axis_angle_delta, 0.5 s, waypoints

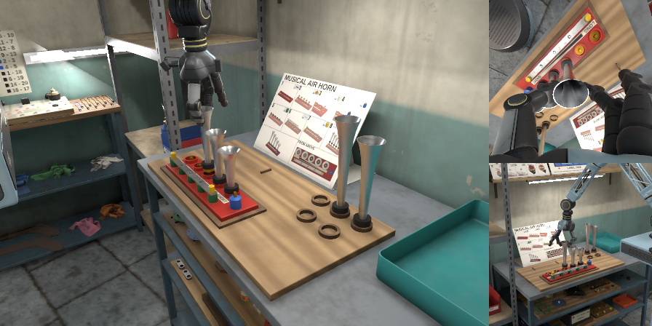R 628 287 234, 6 6 -100, 72 69 8, 33, tips 0 -30 175, 30 95 177, 0 26 177, -30 103 174. Base. Camera 210 -593 523, 48 77 -42, 84 -54 -4

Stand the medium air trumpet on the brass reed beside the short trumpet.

position: -0.1 -0.1 -0.6; gripper: 1.8; thumb: 0.0 2.3 -0.8; index: 0.0 0.0 0.0; middle: 0.0 -3.5 -1.5; ring: 0.0 0.5 -0.4
base: 0.0 0.0 0.0
